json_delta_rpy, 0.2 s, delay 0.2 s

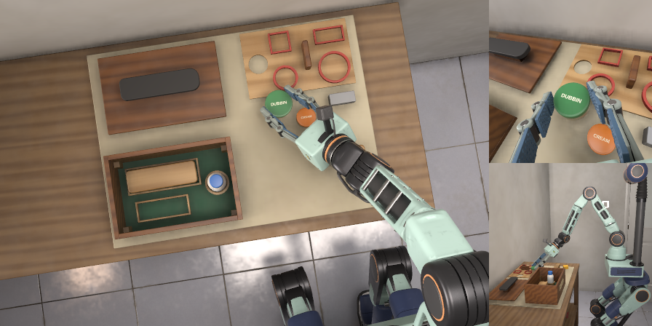R 590 100 77, 67 39 -64, 50 -87 0, 56. Base. Camera 389 236 1406, 7 -3 -100, -22 -98 1

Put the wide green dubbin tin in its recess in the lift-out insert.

{"arm": {"position": {"x": 18.4, "y": -42.5, "z": 7.7}, "grip": 0.34}}
